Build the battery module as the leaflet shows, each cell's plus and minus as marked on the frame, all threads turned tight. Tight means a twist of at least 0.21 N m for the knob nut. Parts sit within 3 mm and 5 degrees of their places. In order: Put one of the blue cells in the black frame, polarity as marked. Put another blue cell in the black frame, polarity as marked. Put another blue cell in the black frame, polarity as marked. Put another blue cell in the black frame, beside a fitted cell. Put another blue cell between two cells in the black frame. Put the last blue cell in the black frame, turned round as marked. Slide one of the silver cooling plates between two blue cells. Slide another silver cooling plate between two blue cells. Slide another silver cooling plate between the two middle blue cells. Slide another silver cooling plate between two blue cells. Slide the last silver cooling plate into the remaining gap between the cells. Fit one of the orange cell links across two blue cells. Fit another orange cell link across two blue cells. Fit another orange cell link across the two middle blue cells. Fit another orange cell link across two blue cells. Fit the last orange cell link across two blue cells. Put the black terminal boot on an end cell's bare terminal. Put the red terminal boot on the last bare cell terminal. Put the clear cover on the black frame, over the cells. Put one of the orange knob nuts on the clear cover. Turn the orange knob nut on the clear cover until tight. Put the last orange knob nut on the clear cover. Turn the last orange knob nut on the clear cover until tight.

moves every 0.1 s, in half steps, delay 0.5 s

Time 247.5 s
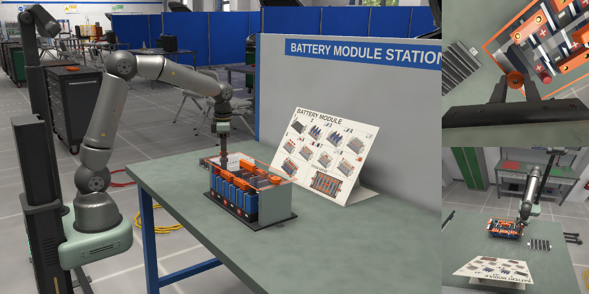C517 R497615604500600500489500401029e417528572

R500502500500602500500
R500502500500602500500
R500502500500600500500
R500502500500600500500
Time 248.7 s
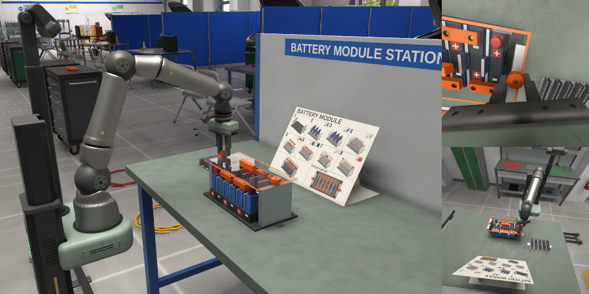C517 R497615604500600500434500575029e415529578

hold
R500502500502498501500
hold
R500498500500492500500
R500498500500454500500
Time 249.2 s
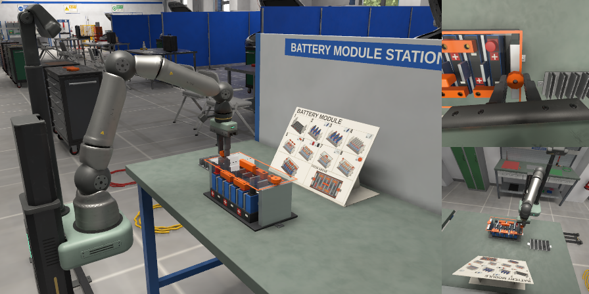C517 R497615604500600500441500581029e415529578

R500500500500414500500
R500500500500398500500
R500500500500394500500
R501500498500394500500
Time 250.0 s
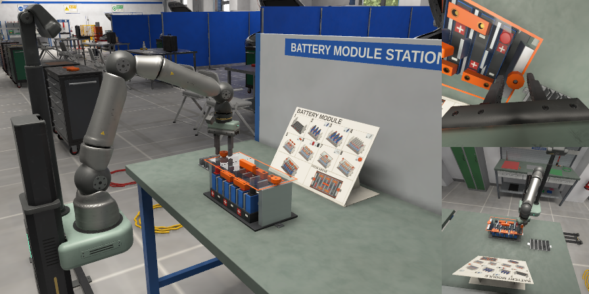C517 R497616604500600500407500538042e416529577

R500500500502394501500
R500500500500394500500
R500500500500394500500
R500500500500394500500
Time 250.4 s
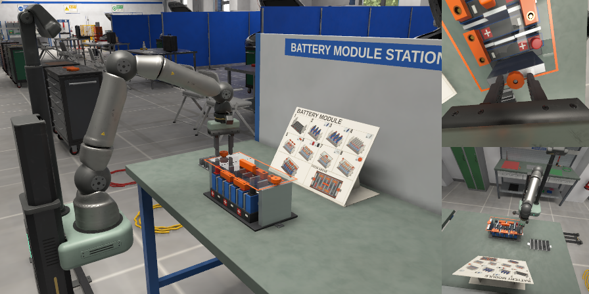C517 R497616604500600500409500458042e416528575

R500500500500394500500
R500500500500394500500
R500500500500394500500
R500500500500394500500
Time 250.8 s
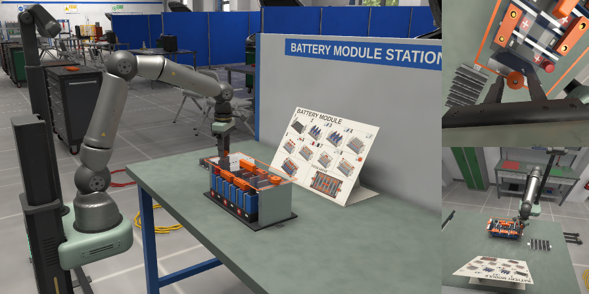C517 R497616604500600500470500405042e417528573

R500500500500394500500
R500500500500394500500
R500500500500394500500
R500500500500394500500
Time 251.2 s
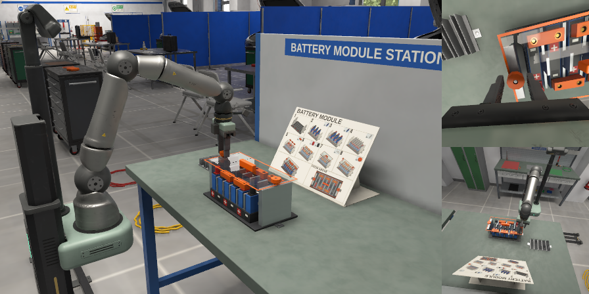C517 R497616604500600500549500413042e418528571

R500500500502394501500
R500500500502396501500
R500500500500394500500
R500500500501394498500
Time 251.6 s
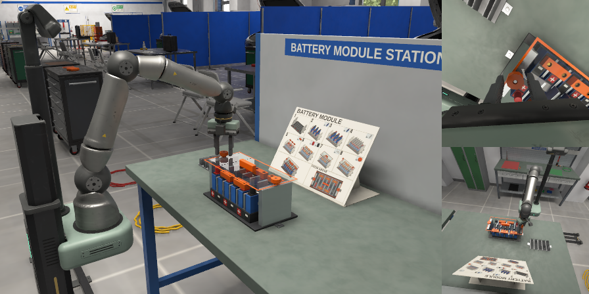C517 R497616604500600500597500477042e419528569

R500500500501394498500
R500500500500394500500
R500500500500402500500
R501500498500440500500
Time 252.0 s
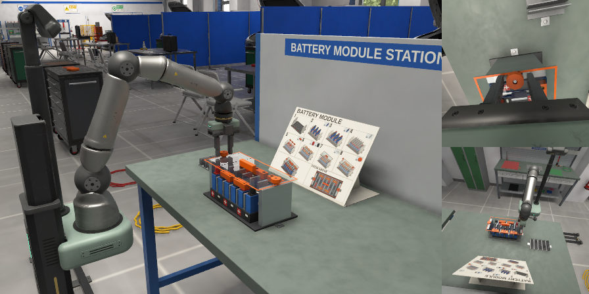C517 R497616604499600500583501555042e420528567

R500500500500480500500
hold
hold
R500500500500502500460
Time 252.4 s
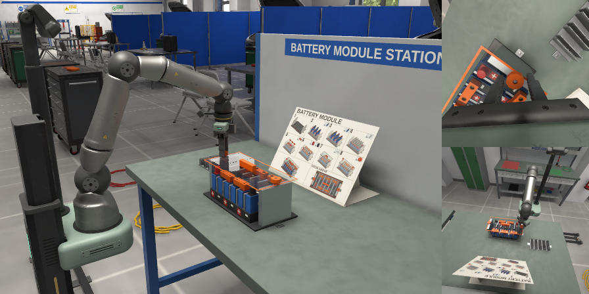C517 R497615604500600500516500599042e420528565

R500500500500500500460
R500500500500500500469
hold
R500500500500508500500
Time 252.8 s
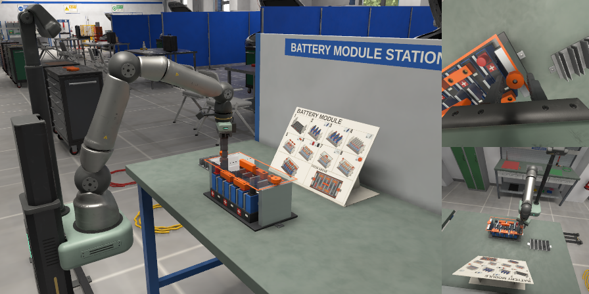C517 R497616604500600500489500599042e421529565

R500500500500544500500
R500500500500582500500
R500500500500596500500
R500500500500600500500
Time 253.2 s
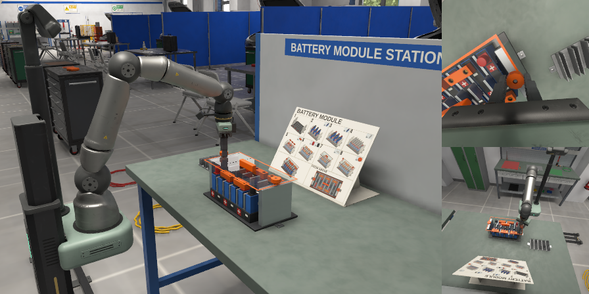C517 R497616604500600500489500599030e421529565

R500500500500600500500
R500500500500600500500
R499500502500600500500
R499500502500600500500
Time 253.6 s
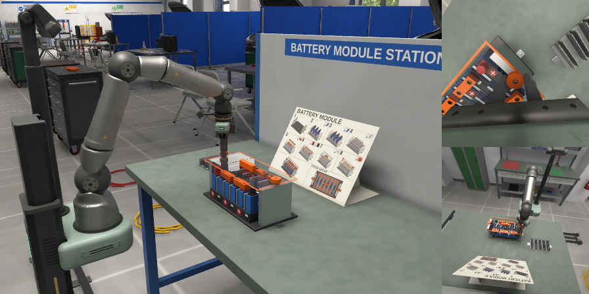C517 R497616604500600500522500598030e420528565

R500500500500600500500
R502500501500600500500
R502500501500600500500
R502500501500600500500
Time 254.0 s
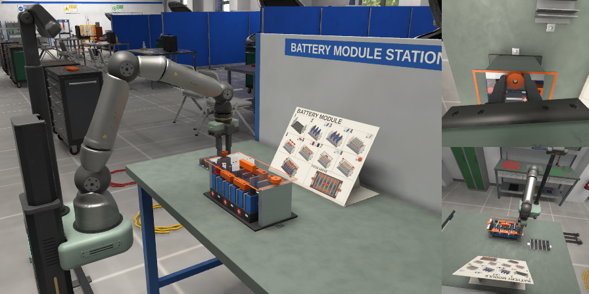C517 R497616604500600500584500554030e419528567

R502500501500600500500
R502500501500600500500
R502500501500602500500
R502500501500602500500
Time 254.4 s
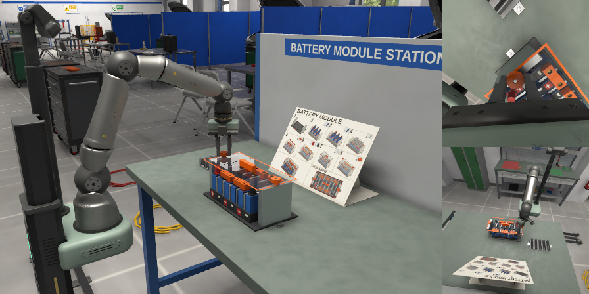C517 R497616604500600500598500480030e419528569

R502500501500600500500
R502500501500600500500
R502500501500600500500
R503500499500600500500
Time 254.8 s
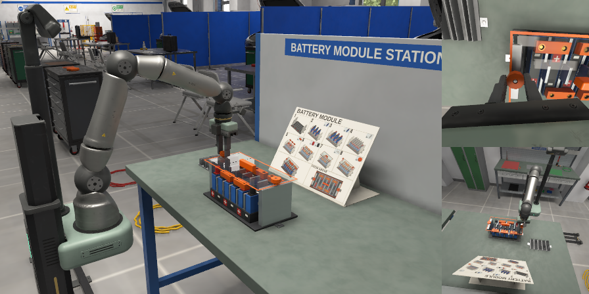C517 R497616604500600500556500417030e418528571

R503500499500600500500
R503500499500600500500
R503500499500600500500
R501500498500602500500
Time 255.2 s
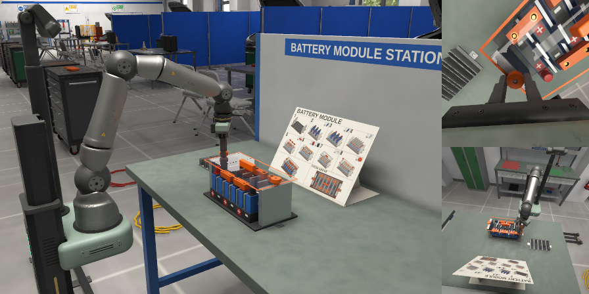C517 R497616604500600500481500402030e417528572

R501502498500602500500
R501502498500598500500
R501500498500592500500
R501500498500584500500
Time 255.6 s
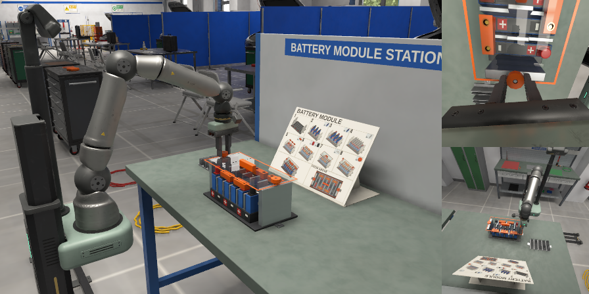C517 R497616604500600500418500443030e416528574

R500500500500570500500
R502500501500556500500
R502500501500532500500
R502500501500512500500
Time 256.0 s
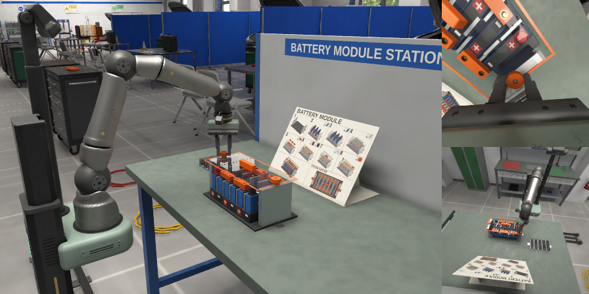C517 R497616604500600500401500517030e416529576

hold
hold
R502500501500524500500
R502500501500544500500
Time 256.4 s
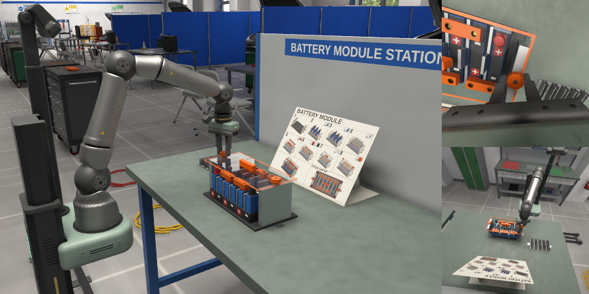C517 R497616604500600500424500565029e415529578

R502500501500534500500
hold
hold
R502500501500504500531
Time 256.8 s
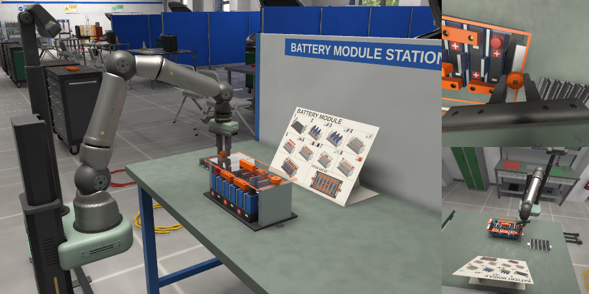C517 R497616604500600500427500569029e415529578

hold
hold
R498500499
R498498499
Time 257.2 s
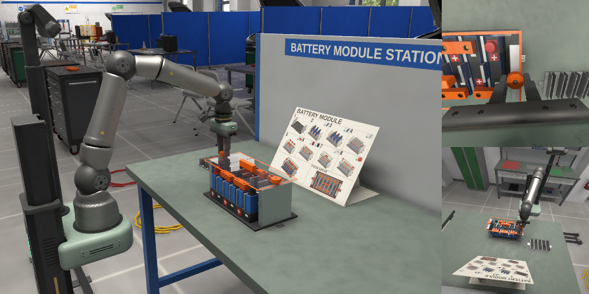C517 R497616604500600500442500582029e415529579

R500480500
R500458500
R493436496
R487422491
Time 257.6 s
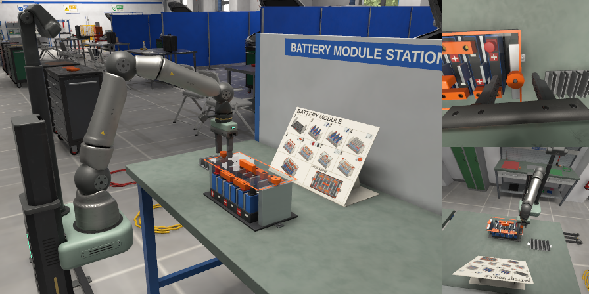C517 R497616604500600500444500583060e415529579

R477420487
R471430483
R472448484
R480468487
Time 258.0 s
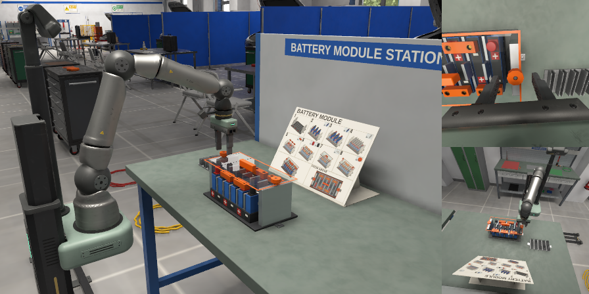C517 R497611604500600500444500583060e414528578

R490484493
hold
hold
hold
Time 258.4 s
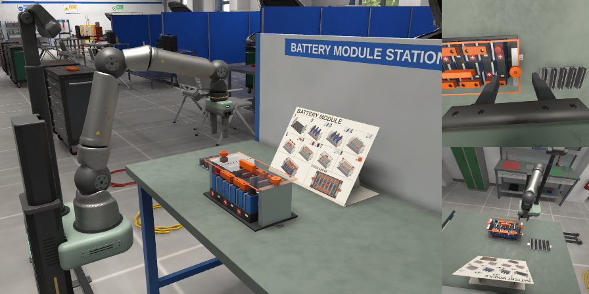C517 R492594601500600500444500583060e407526572

hold
hold
hold
hold
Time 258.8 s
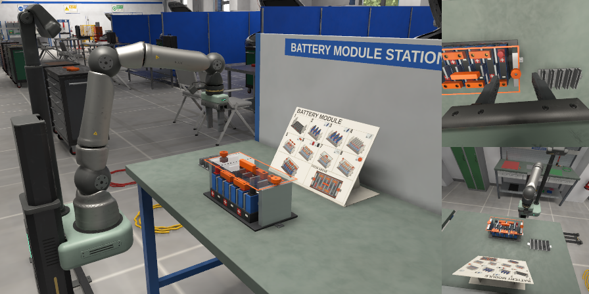C517 R490590599500600500444500583060e405525569

hold
hold
hold
hold
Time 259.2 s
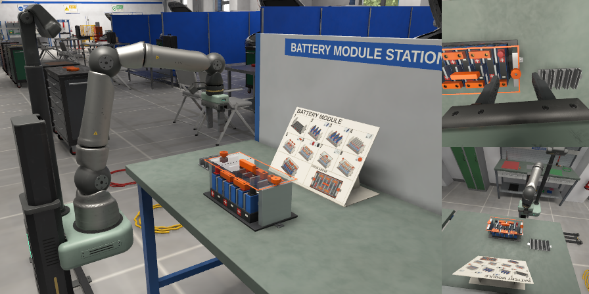C517 R490590599500600500444500583060e405525569

hold
hold
hold
hold
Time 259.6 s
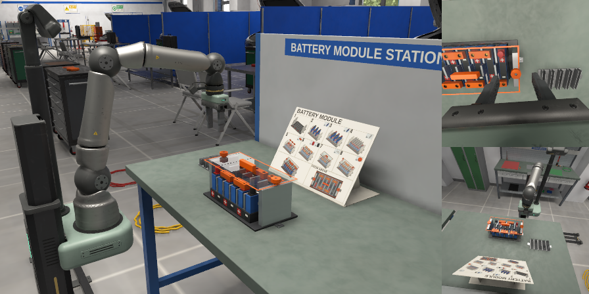C517 R490590599500600500444500583060e405525569

done
